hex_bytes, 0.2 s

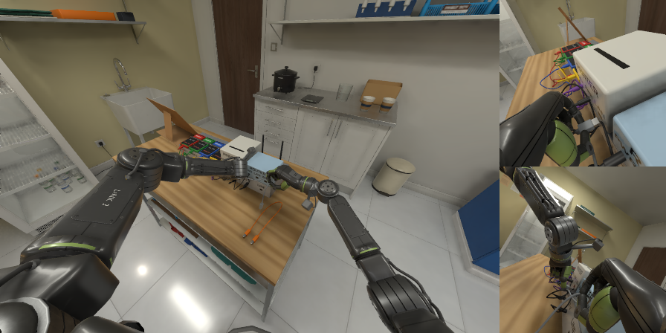R 74 474 483, -63 70 34, -50 -70 50, 0, tips 18 38 106, 20 47 107, 7 46 62, -10 44 56, -22 42 51. L -73 548 595, 22 91 36, 80 5 -60, 3, tips 19 -33 107, 18 -58 109, 7 -45 63, -10 -43 56, -22 -42 51. Base. Head 16 39. Camera 628, 0 63 77, 100 0 0

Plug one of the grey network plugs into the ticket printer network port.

803802802800800800FF18008008008008008008008008008008008008008008008077FE7CB800800800FFF800800800800800800800800800800800800800800800800800800800800
